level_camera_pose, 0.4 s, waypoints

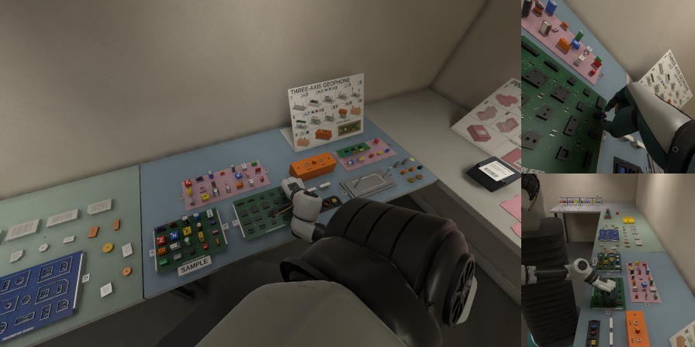R 107 690 435, 9 96 25, -31 -21 93, 7, tips 15 31 124, 15 63 126, 6 44 71, -10 41 62, -22 39 56. Base. Head -41 52. Camera 737, 0 78 62, 100 0 0
R527673359509596525469479593007t500500500i500500500m500500500r500500500l500500500 B500500500 E500500

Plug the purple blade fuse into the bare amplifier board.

R527672359509596525469479593007i499500500m500500502r500499504l501500503
